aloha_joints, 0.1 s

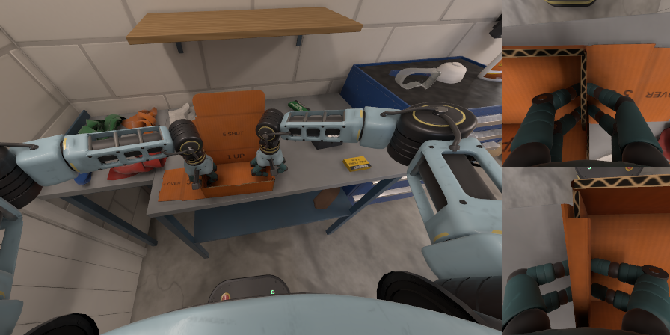R joints 92 29 -106 93 -91 77 153, 483 -110 8, 0 -5 -100, -1 100 -5, 6, tips 19 -11 105, 19 11 105, -19 12 105, -19 -10 104. L joints 90 37 -103 104 -100 75 159, 477 116 18, 14 0 -99, 1 100 0, 0, tips 19 4 129, 19 -8 129, -19 -4 130, -19 8 130. Torso joints 639. Base. Head -6 52. Camera 126 -9 513, 61 -6 -79, -10 -99 0
[1.575, 0.650, -1.792, 1.819, -1.754, 1.305, 2.768, 0.00, 0.019, 0.004, 0.129, 0.019, -0.008, 0.129, -0.019, -0.004, 0.130, -0.019, 0.008, 0.130, 1.604, 0.508, -1.854, 1.615, -1.582, 1.350, 2.670, 0.05, 0.019, -0.011, 0.105, 0.019, 0.011, 0.105, -0.019, 0.012, 0.105, -0.019, -0.010, 0.104, 0.639, 0.000, 0.000, 0.000, -0.105, 0.908]

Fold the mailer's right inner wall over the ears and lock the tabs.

[1.565, 0.651, -1.805, 1.823, -1.783, 1.288, 2.782, 0.00, 0.018, -0.018, 0.115, 0.019, 0.026, 0.105, -0.019, 0.030, 0.104, -0.019, -0.027, 0.105, 1.583, 0.486, -1.870, 1.587, -1.600, 1.340, 2.662, 0.03, 0.019, -0.010, 0.105, 0.019, 0.010, 0.104, -0.019, 0.010, 0.105, -0.019, -0.009, 0.103, 0.638, 0.000, 0.000, 0.000, -0.104, 0.907]
